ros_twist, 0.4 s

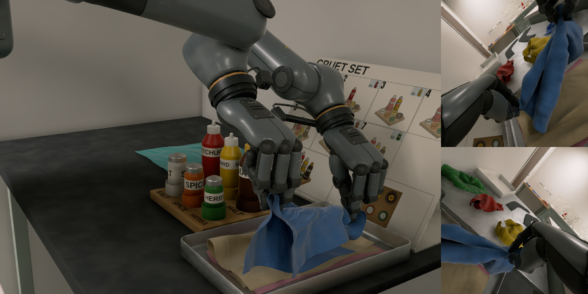R 625 -23 139, 3 -12 -99, 81 -58 9, 0, tips 16 42 122, 24 54 123, 6 45 63, -14 43 56. L 724 152 66, 8 -6 -99, -73 68 -10, 0, tips 13 -41 124, 24 -50 125, 6 -45 64, -14 -43 56. Base. Camera 749 -626 390, -29 91 -28, 95 31 1

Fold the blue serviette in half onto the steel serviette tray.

right_twist: {linear: {x: 0.048, y: -0.040, z: 0.014}, angular: {x: -0.07, y: -0.10, z: 0.01}}
right_gripper: {position: 0.000}
right_thumb: {thumb_x: 0.000, thumb_y: 0.000, thumb_z: 0.000}
right_index: {index_x: 0.000, index_y: 0.000, index_z: 0.000}
right_middle: {middle_x: 0.000, middle_y: 0.000, middle_z: 0.000}
right_ring: {ring_x: 0.000, ring_y: 0.000, ring_z: 0.000}
left_twist: {linear: {x: 0.051, y: -0.048, z: 0.017}, angular: {x: -0.04, y: -0.06, z: 0.01}}
left_gripper: {position: 0.000}
left_thumb: {thumb_x: 0.000, thumb_y: 0.000, thumb_z: 0.000}
left_index: {index_x: 0.000, index_y: 0.000, index_z: 0.000}
left_middle: {middle_x: 0.000, middle_y: 0.000, middle_z: 0.000}
left_ring: {ring_x: 0.000, ring_y: 0.000, ring_z: 0.000}
cmd_vel: {linear: {x: 0.000, y: 0.000}, angular: {z: 0.000}}
